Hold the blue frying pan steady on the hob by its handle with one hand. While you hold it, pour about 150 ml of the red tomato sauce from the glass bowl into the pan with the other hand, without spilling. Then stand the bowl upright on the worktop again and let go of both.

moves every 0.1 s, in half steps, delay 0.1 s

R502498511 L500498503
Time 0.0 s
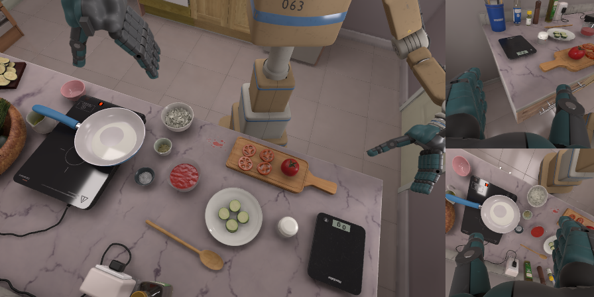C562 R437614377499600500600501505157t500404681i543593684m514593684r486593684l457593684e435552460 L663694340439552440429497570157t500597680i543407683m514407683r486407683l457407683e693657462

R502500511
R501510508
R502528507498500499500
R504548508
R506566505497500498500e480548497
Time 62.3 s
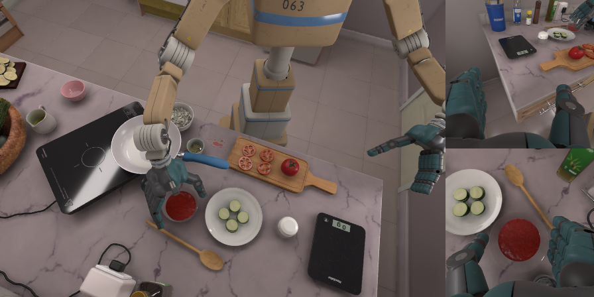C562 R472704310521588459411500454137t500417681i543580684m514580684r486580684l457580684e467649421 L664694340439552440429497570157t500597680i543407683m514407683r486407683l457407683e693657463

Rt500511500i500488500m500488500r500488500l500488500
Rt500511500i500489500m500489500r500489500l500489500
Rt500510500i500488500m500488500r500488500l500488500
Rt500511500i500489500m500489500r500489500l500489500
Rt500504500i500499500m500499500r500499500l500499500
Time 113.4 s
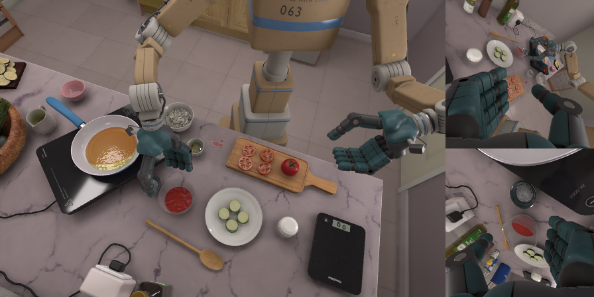C562 R461691328511586451547539579119t500426680i543571684m514571684r486571684l457571684e447647443 L592652338414550493454430555052t500540680i543462683m514462683r486462683l457462683e658657416

R498532503
R500518503
R500506503
hold
hold
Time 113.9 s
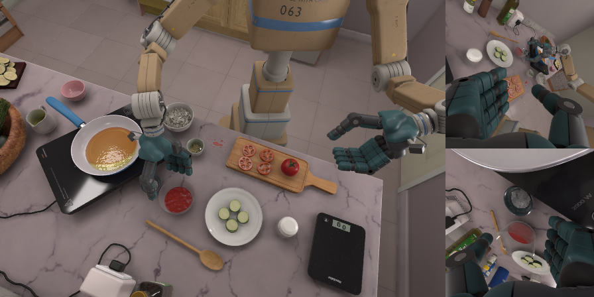C562 R460698329511586451547539579119t500426680i543571684m514571684r486571684l457571684e450651444 L592652338414550493454430555052t500540680i543462683m514462683r486462683l457462683e658657416

hold
hold
hold
R502494501
hold
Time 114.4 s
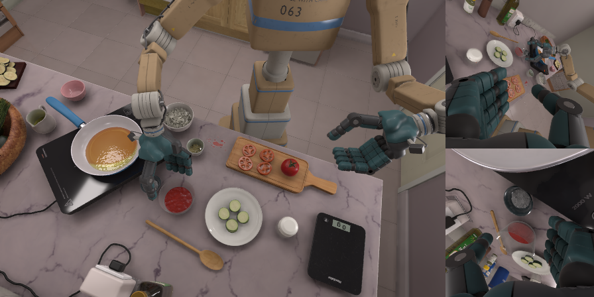C562 R460698328511586451547539579119t500426680i543571684m514571684r486571684l457571684e450651444 L592652338414550493454430555052t500540680i543462683m514462683r486462683l457462683e658657416

hold
hold
R498496509
R495496514
R488494519
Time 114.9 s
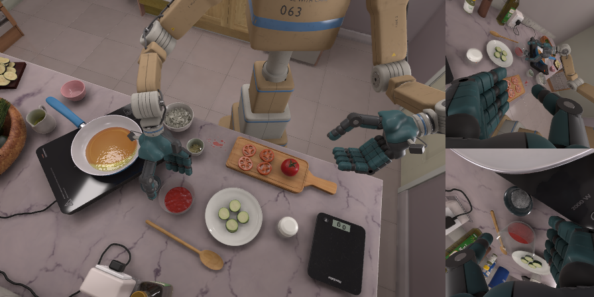C562 R460698329511586451547539579119t500426680i543571684m514571684r486571684l457571684e449651444 L592652338414550493455430555052t500540680i543462683m514462683r486462683l457462683e658657416

R483496522
R475500526
R470502530
R465504536 L499496504
R465508546503494502500i500502500
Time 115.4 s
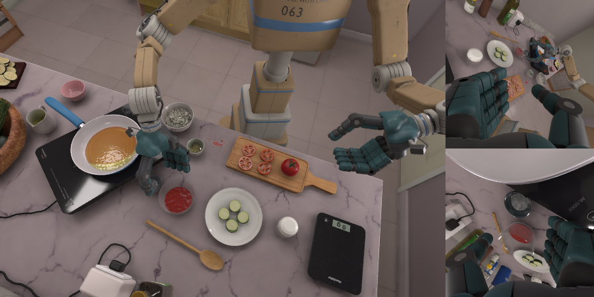C562 R458697331512586450550539578118t500426680i543570684m514570684r486570684l457570684e446648448 L592653337414550493455430555052t500540680i543462683m514462683r486462683l457462683e658657416

R461510555504492505500i500503499
R457510560i500504499 L495494506
R457510557502488507500
R460510553i500505499 L498496503
R460510550504486508500
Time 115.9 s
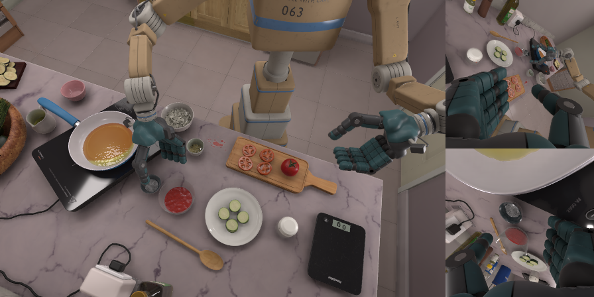C562 R454696341512585450551538577118t500426680i543570684m514570684r486570684l457570684e439643457 L593652338414550493455430555052t500540680i543462683m514462683r486462683l457462683e658658416

R460512550
R459510551502484507500 L496496502
R455512556i500505499
R451512561503484510500
R452514564504484511500i500506499
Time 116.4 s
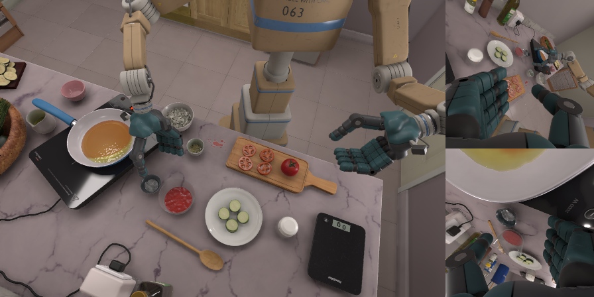C562 R451696347514585449551538577118t500426680i543570684m514570684r486570684l457570684e434635465 L593653337414550493455429555052t500540680i543462683m514462683r486462683l457462683e658657416

R450514563
R451514558504482511500i500507499
R457514550i500507498
R460514543i500508498
hold
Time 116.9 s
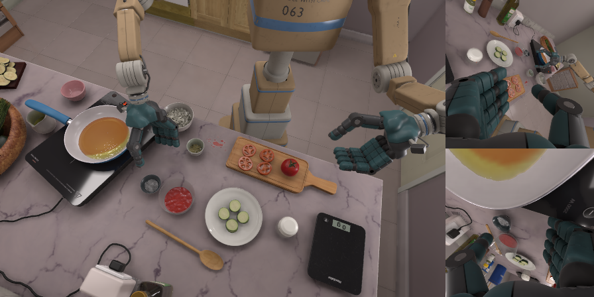C562 R447696356514585450549538579118t500426680i543570684m514570684r486570684l457570684e430625472 L593652338414550493455430555052t500540680i543462683m514462683r486462683l457462683e657658416

R468512526i500508498
Ri500508498
hold
R477510517500486507500
hold
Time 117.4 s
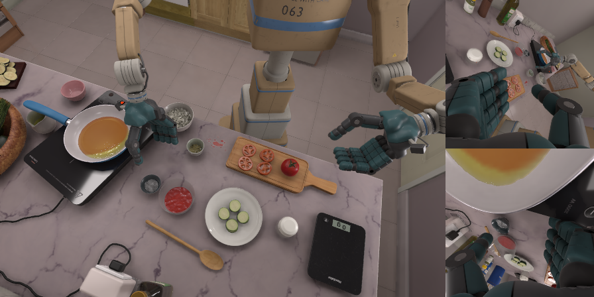C562 R445696358514586452548537580120t500426680i543572683m514572683r486572683l457572683e429623473 L593652338414550493455430555052t500540680i543462683m514462683r486462683l457462683e657657416

R479508514t500503500i500501499m500497500r500497500l500497500
R486506509t500509500i500492500m500491500r500491500l500491500
R494502505t500512500i500488500m500488500r500488500l500488500
R509492494498490506500t500512500i500487500m500487500r500487500l500487500
R522480484499494504500t500502500i500498500m500498500r500498500l500498500
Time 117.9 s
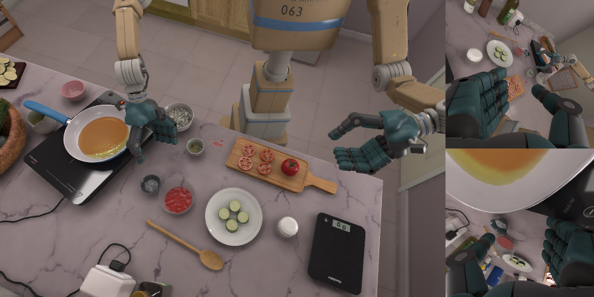C562 R446697358514587452547536580109t500431680i543566683m514566683r486566683l457566683e429624472 L593652338414550493455430555052t500540680i543462683m514462683r486462683l457462683e658657416

R532462481503504500500t500511500i500495500m500495500r500495500l500495500 L500498500
R532446487505516496500t500520499i500492500m500492500r500492500l500492500
R534448495506524495500t500502500i500497500m500497500r500497500l500497500
R532464507509528494500t500502500i500498500m500498500r500498500l500498500
R531482519510530493500t500495500i500499500m500499500r500499500l500499500
